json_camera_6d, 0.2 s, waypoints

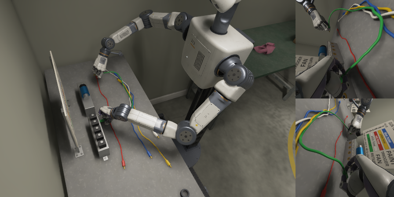R -335 -155 1332, -52 57 64, 6 77 -63, 3, tips 18 33 107, 19 57 108, 7 45 63, -10 43 56, -22 42 51. L -258 129 1162, -54 68 49, 41 72 -56, 0, tips 18 -36 105, 19 -52 107, 7 -45 63, -10 -42 56, -22 -42 51. Base. Camera 1026, 9 -64 -76
{"right": {"position": [-0.335, -0.155, 1.332], "rotation": [0.853, 0.289, 0.434, 0.061, 0.771, -0.634], "gripper": 0.003, "thumb": [0.018, 0.033, 0.107], "index": [0.019, 0.057, 0.108], "middle": [0.007, 0.045, 0.063], "ring": [-0.010, 0.043, 0.056], "little": [-0.022, 0.042, 0.051]}, "left": {"position": [-0.258, 0.129, 1.162], "rotation": [0.734, 0.101, 0.671, 0.409, 0.723, -0.556], "gripper": 0.000, "thumb": [0.018, -0.036, 0.105], "index": [0.019, -0.052, 0.107], "middle": [0.007, -0.045, 0.063], "ring": [-0.010, -0.042, 0.056], "little": [-0.022, -0.042, 0.051]}, "base": [0.000, 0.000, 0.000]}

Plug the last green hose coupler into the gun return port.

{"right": {"position": [-0.299, -0.126, 1.305], "rotation": [0.849, 0.181, 0.496, 0.196, 0.764, -0.614], "gripper": 0.000, "thumb": [0.020, 0.051, 0.096], "index": [0.022, 0.041, 0.096], "middle": [0.007, 0.044, 0.063], "ring": [-0.010, 0.042, 0.056], "little": [-0.022, 0.042, 0.051]}, "left": {"position": [-0.260, 0.130, 1.160], "rotation": [0.733, 0.100, 0.673, 0.411, 0.723, -0.556], "gripper": 0.000, "thumb": [0.020, -0.054, 0.094], "index": [0.023, -0.034, 0.095], "middle": [0.007, -0.045, 0.063], "ring": [-0.010, -0.043, 0.056], "little": [-0.021, -0.041, 0.051]}, "base": [0.000, 0.000, 0.001]}
